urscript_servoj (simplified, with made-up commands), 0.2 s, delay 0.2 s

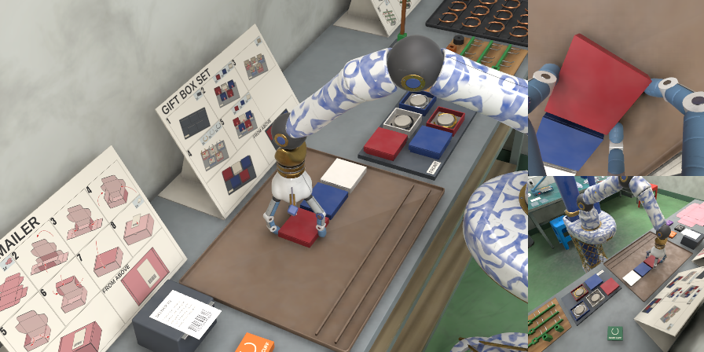R joints -28 57 -19 83 23 43 0, 581 147 21, 1 -1 -100, 100 0 1, 86, tips 0 -71 146, 35 22 147, -35 21 147. Torso joints 531. Base. Camera -44 1222 1172, 42 -65 -63, -86 -50 -6
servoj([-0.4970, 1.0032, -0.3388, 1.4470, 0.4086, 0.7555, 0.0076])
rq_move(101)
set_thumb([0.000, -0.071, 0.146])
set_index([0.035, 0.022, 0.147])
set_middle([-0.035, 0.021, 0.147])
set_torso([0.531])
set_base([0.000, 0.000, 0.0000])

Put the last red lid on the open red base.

servoj([-0.4904, 0.9205, -0.3537, 1.4927, 0.3872, 0.7920, -0.0053])
rq_move(128)
set_thumb([0.000, -0.063, 0.148])
set_index([0.033, 0.019, 0.146])
set_middle([-0.033, 0.018, 0.147])
